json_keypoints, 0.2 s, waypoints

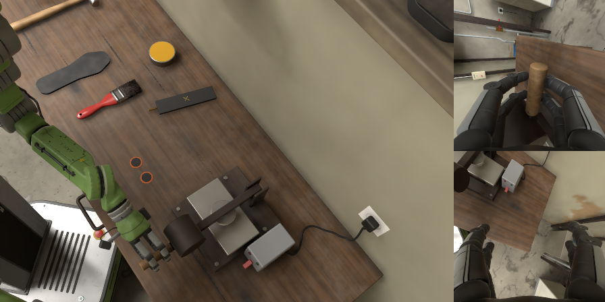R 626 -240 303, 46 33 -83, 87 -34 35, 126, tips 18 -74 147, 18 74 147, -18 74 147, -18 -74 147. L 459 -55 122, 68 -54 -50, -41 28 -87, 13, tips 18 20 151, 18 -8 146, -18 -8 146, -18 16 150. Camera 548 -252 1248, 3 43 -90, 98 15 10
{"right": {"points": [571.3, -279.7, 402.4, 562.5, -215.2, 277.9, 690.1, -265.0, 328.8], "thumb": [18.4, -73.8, 146.7], "index": [18.4, 73.6, 146.7], "middle": [-18.4, 73.6, 146.7], "ring": [-18.4, -73.6, 146.7]}, "left": {"points": [377.5, 9.6, 181.5, 452.1, -50.7, 107.6, 465.5, -59.9, 135.8], "thumb": [18.5, 20.0, 150.5], "index": [18.4, -8.5, 146.4], "middle": [-18.4, -8.4, 146.4], "ring": [-18.4, 15.6, 149.9]}}

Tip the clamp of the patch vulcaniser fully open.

{"right": {"points": [568.4, -279.2, 403.6, 560.1, -214.9, 278.9, 687.5, -264.6, 330.3]}, "left": {"points": [378.8, 15.0, 229.1, 461.3, -49.6, 169.8, 470.0, -52.1, 188.2], "thumb": [18.4, 7.4, 146.8], "index": [18.4, -4.7, 146.6], "middle": [-18.4, -4.6, 146.6], "ring": [-18.4, 5.3, 145.6]}}
